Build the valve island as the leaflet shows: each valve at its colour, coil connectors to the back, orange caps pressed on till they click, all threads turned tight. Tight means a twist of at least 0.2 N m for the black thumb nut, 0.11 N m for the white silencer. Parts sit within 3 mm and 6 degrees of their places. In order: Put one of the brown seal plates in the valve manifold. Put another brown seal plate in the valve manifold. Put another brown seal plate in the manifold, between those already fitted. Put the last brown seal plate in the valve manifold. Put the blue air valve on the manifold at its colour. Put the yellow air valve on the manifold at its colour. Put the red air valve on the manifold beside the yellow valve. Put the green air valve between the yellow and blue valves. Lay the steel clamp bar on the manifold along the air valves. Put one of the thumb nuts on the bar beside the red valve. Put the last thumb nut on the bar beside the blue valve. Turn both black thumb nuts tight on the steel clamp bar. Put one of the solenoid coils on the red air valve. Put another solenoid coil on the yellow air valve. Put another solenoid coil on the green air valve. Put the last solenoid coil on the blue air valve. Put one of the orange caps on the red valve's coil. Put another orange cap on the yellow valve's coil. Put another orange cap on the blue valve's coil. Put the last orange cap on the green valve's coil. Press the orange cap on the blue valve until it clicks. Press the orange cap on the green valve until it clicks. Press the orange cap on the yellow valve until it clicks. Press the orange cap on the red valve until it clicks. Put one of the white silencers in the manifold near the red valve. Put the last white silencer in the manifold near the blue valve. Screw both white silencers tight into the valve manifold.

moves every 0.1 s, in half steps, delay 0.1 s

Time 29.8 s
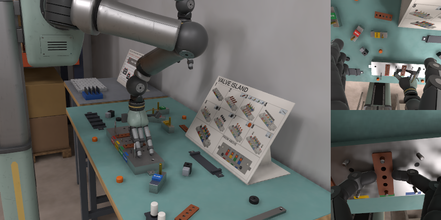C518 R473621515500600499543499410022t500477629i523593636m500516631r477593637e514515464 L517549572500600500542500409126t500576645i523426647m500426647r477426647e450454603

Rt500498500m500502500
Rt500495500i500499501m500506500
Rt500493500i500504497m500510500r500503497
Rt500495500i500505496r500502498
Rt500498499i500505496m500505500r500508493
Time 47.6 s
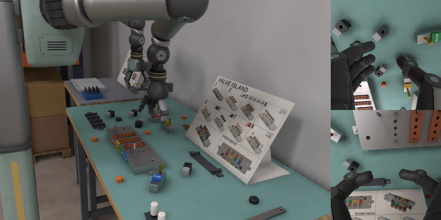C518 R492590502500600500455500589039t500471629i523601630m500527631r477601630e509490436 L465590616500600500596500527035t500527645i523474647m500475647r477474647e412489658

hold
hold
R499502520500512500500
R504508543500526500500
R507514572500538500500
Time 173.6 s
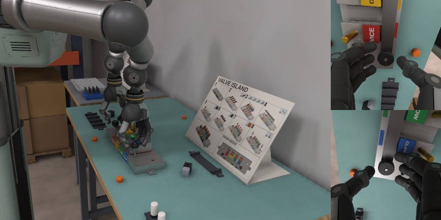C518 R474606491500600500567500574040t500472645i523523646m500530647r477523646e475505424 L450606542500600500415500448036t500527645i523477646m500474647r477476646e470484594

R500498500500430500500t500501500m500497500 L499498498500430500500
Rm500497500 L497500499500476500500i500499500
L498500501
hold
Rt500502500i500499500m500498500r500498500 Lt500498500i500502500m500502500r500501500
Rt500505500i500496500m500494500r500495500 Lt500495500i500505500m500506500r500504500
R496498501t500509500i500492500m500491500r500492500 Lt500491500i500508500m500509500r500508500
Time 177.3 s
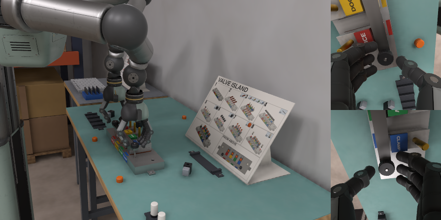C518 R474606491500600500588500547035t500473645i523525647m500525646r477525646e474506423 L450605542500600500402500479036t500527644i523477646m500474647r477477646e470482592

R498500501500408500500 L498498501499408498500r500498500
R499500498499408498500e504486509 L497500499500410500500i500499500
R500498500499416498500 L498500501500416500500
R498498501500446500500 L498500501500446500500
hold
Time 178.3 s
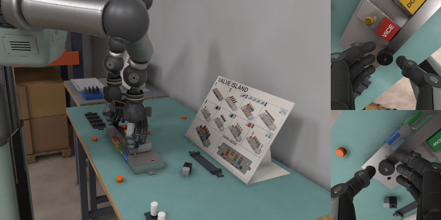C518 R474606491500600500524500597033t500474645i523524647m500525646r477524646e475502424 L450605542500600500450500413033t500526645i523476646m500475646r477475646e470487596

Rt500511500i500490500m500490500r500489500 Lt500490500i500511500m500511500r500510500
Rt500503500i500499500m500500499r500499500 L497500499t500494500i500504500m500501500r500504500
Rt500504498i500500499m500498499r500501499 Lt500498499i500499500m500502499r500499500
Rt500509495i500499498m500494497r500499498 Lt500493496i500500498m500505497r500500498
Rt500512494i500495498m500491497r500496498 Lt500489495i500503498m500510497r500503498
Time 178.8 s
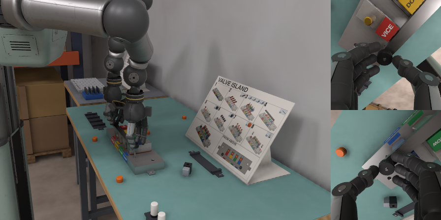C518 R474606491500600500524500597025t500480645i523518646m500522647r477518646e475502424 L450605542500600500450500413024t500519645i523483646m500478647r477483646e470487596

hold
Rt500511496i500496499m500489497r500496499 Lt500489496i500505499m500512497r500505499
R499498503500506500500 L499498503500506500500
R499498503500538500500 L499498503500538500500t500489496m500513496e500486494
R497498503500574500500i500499500 L499498503500572500500r500502500
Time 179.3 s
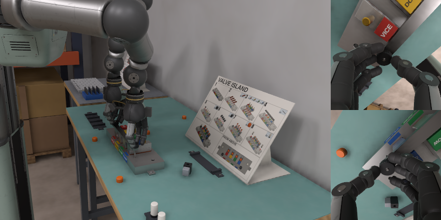C518 R474606490500600500529500596022t500482643i523512644m500522646r477513644e475502424 L449605542500600500445500416022t500517644i523489644m500478647r477488644e470487596

R497498503500590500500i500499500r500499500e499510496 L499498503500590500500i500501500m500514496
R497498503500592500500m500489497 L497500503500594500500
R497500503500592500500t500510497i500499500m500488497r500499500 L495500509500592500500t500489496i500501500r500501500
R496500506500588500500t500507498i500500501m500489497r500500501 L496500510500586500500
R498502505500556500500t500501500i500503501m500492498r500503501 L497502510500554500500
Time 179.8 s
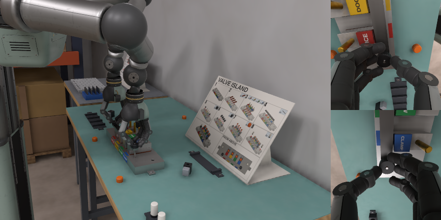C518 R474605491500600501590500544018t500486642i523511644m500521646r477511644e474505423 L449605541500600500401500483019t500516643i523490644m500479647r477490644e470483592

Rt500498501i500504501m500496499r500504501 Lt500494499i500499501m500512497r500498501
Rt500499502i500502501m500496500r500502501 L500504506t500495499i500498501m500509498
R496506501
Rt500499501m500497500
Rt500499500m500499500 Lt500499500i500497501m500506499r500496501
Rm500500499 Lt500507501i500491501m500500499r500491501
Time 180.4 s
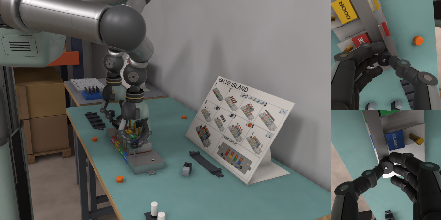C518 R474605491500600501596500529014t500488642i523514646m500520647r477514646e474506422 L449605541500600499400500499018t500514643i523489645m500479647r477489645e470482592

R496506501498498501500i500501500r500501500 Lt500512502i500487502m500497500r500488502
Rt500498500i500502499m500501499r500502499 L499504507502498499500t500512502i500489501m500496499r500490501
R496506501499498498500t500497501m500501500 Lt500511502m500496500
R496504501501496497500t500495501i500504500m500503500r500504500 L496500501500496500500t500505501m500498500
R496504501500492500500t500489503i500508501m500507501r500507501e502496499 L496498500500492500500t500501500
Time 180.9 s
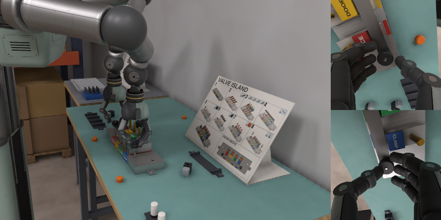C518 R474605491500600500595500530016t500487641i523515645m500521646r477516645e474507423 L450605542500600500400500498033t500526645i523476647m500475647r477476647e470482591

R496504500500482500500t500485503i500508501r500507501e502496506 L497498499500482500500
R496504500500446500500t500482504i500506501m500503500r500506501 L498498501500446500500e500504504
R495504498500406500500t500481505m500499500 L498500501499410498500
R499500498499388498500t500492503 L497500499499394498500
R499500498499388498500t500501500i500501500e505480507 L497500499500392500500
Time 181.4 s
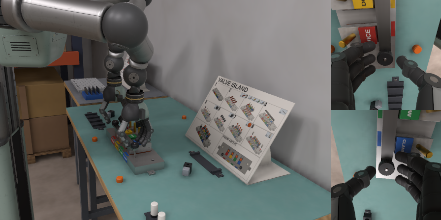C518 R474606491500600501575500566037t500472645i523524646m500526647r477524646e474505423 L450605542500600500409500459035t500527645i523475647m500475647r477475647e470483593

R500498500500386500500r500501500 L500498500500388500500
R499498503500388500500t500504499 L500498500499390498500e499516513
R499498503500388500500 L500500500499392498500
R498498501500386500500 L497500499500392500500
R500500500499388498500e506480510 L498500501500392500500
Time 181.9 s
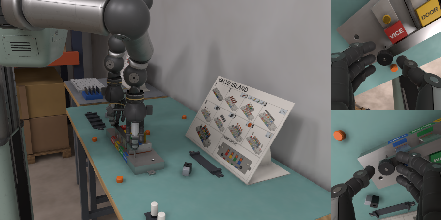C518 R474606491500600501478499597035t500472645i523525646m500525647r477525646e475500425 L450605542500600500490500401035t500527645i523475647m500475647r477475647e470489597

R501500502499388498500 L501498502500390500500
R499498503500388500500 L499498503500392500500e497516510
R499498503500386500500 L499500503502390499500
R497498503500386500500e504482511 L497500499500390500500
R497498503500386500500 L498500501500390500500
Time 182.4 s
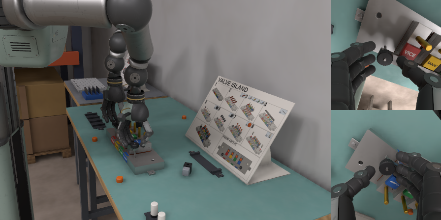C518 R474606491500600500404500527035t500473645i523525646m500525647r477525646e476496427 L450605542500600500580500440035t500527645i523475647m500475647r477475647e469494601

R499498503499386498500e505480517 L499498503500388500500
R499498503499388498500 L497500503502392499500e499516509
R497498503500388500500 L496498501501392497500
R496500501500394500500e500502496 L496498501499390498500
R496502500500434500500 L496500501500390500500
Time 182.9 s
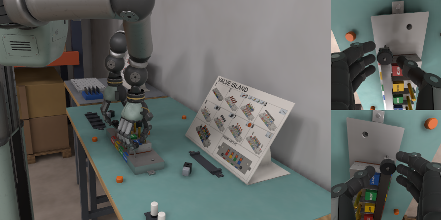C518 R475606492500600500431500428035t500473645i523525646m500525647r477525646e478490431 L450605542501600500592499540035t500527645i523475647m500475647r477475647e468499603

R497502499 L498500501500398500500e497512510
L498502501500436500500
R498500501 L498502501
hold
hold
